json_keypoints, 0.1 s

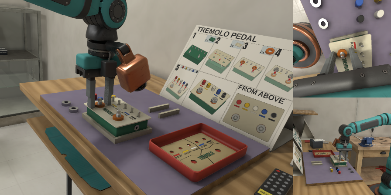R 586 186 70, 0 0 -100, 99 15 0, 37. Camera 354 -377 312, 52 78 -34, 85 -52 11
{"arm": {"points": [585.9, 186.5, 190.5, 557.9, 182.2, 70.5, 613.9, 190.6, 70.5]}}

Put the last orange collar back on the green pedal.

{"arm": {"points": [586.0, 187.8, 202.1, 557.8, 183.0, 82.2, 613.8, 192.3, 82.1]}}
